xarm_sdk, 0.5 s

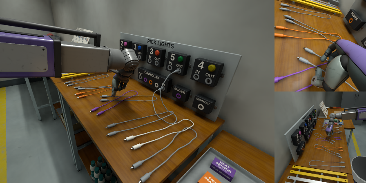R 639 65 51, -26 7 -96, 56 82 -9, 5, tips 18 30 104, 18 66 105, 6 36 86, -9 31 79, -18 32 70. Base. Camera 311 -461 390, 61 65 -46, 75 -66 6
arm.set_servo_cartesian([638.9, 65.0, 50.9, -174.6, -14.8, 144.5])
arm.set_gripper_position(50)
arm.move_thumb(17.7, 30.4, 104.1)
arm.move_index(18.0, 65.7, 105.3)
arm.move_middle(6.1, 35.9, 86.4)
arm.move_ring(-8.6, 31.2, 78.5)
arm.move_little(-18.1, 32.2, 70.0)
base.move(0.0, 0.0, 0.0)

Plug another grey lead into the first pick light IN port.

arm.set_servo_cartesian([634.8, 68.0, 48.6, -174.8, -14.7, 145.0])
arm.set_gripper_position(46)
arm.move_thumb(17.9, 29.5, 103.8)
arm.move_index(18.2, 65.5, 105.6)
arm.move_middle(6.2, 35.9, 86.0)
arm.move_ring(-8.7, 31.0, 78.2)
arm.move_little(-18.0, 32.3, 70.2)
base.move(2.2, 4.5, 0.0)
